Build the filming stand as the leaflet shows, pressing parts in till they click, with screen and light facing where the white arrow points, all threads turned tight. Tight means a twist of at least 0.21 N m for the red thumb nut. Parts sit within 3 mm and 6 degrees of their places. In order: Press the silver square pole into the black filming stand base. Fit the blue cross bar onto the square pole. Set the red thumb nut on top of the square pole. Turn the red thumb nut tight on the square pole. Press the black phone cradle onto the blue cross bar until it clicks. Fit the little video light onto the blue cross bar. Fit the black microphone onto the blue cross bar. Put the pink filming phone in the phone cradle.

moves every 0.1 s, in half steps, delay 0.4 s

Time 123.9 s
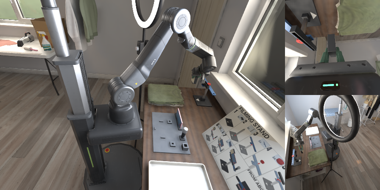C535 R611624493503576565400500504021e539521432

R568504568
R561510549
R548512531
R531508517
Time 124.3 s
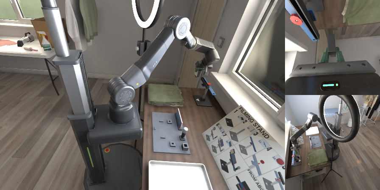C535 R623619513503576565400500505021e545530443

R519506507
R509500503
hold
hold
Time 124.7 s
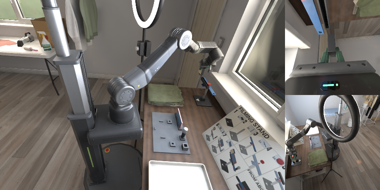C535 R636621525503576565400500504021e553545450

hold
hold
hold
R499496494
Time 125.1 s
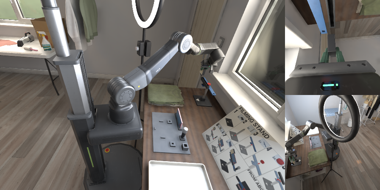C535 R639622527503575566400500505021e555549451

R499496492
hold
hold
hold
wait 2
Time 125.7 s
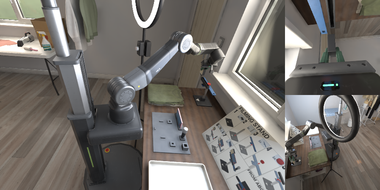C535 R639622526503575566400500505021e555548451

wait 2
R498496498
R504500497
R519510495
R534518494
R534522494502502500500
R523520494
R512516496
R502514498
